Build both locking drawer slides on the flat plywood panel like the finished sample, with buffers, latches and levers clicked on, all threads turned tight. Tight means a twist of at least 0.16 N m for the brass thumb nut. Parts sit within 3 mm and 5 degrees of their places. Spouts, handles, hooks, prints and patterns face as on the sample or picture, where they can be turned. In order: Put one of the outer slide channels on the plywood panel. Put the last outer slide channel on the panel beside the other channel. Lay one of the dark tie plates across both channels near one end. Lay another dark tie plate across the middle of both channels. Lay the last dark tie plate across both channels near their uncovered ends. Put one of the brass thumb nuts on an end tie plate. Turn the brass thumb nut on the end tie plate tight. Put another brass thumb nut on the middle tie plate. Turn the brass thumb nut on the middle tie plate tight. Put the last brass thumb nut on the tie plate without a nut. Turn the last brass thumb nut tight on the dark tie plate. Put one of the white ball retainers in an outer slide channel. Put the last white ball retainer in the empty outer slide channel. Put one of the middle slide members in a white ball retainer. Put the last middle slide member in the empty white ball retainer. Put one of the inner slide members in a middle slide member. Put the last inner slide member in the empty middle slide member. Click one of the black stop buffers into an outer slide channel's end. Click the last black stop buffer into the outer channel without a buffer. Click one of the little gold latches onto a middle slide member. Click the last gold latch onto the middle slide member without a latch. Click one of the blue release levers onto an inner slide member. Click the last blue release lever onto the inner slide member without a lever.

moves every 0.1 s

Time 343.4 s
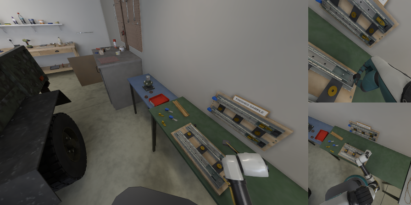C540 R609656301500600500588500548004t516534624i515562625m507545563r490543556l478542551e571637216

hold
hold
hold
R500505500500499500500
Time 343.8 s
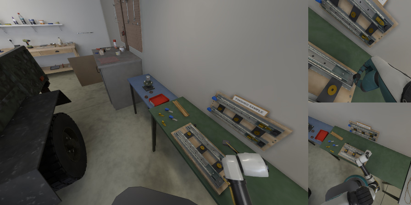C540 R609656301500600500588499548004t516534624i515562625m507545563r490543556l478542551e571637216

R501511498
R501516498499499500500
R500516499
R499513500
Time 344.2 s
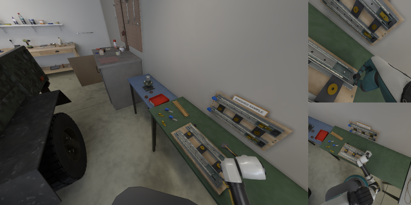C540 R610663301500600500587500549004t516534624i515562625m507545563r490543556l478542551e570637214

R498509500
hold
hold
hold
R500501501
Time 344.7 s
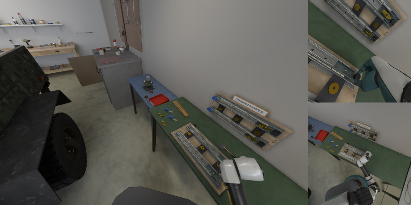C540 R610665300500600500587500549004t516534624i515562625m507545563r490543556l478542551e569638213

R500504501
R499506501
R499506501
R499504501
